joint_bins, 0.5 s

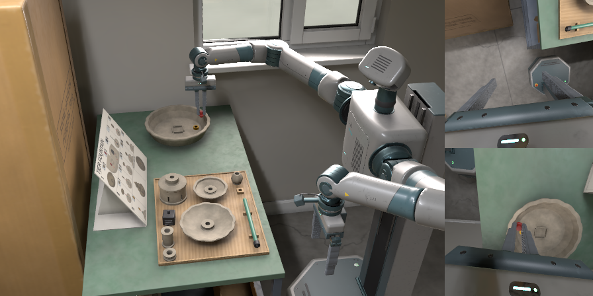R joints 97 66 -93 80 -87 94 -72, 610 -559 146, -1 1 -100, 100 -5 -1, 14. L joints 0 116 11 139 115 -77 49, 346 391 234, 0 0 -100, 0 -100 0, 128. Torso joints 644. Base. Camera 757 1366 1321, -10 -81 -58, -99 12 0

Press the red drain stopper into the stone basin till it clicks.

115 123 128 95 126 116 114 0 128 128 128 128 128 128 128 255 128 128 128 128
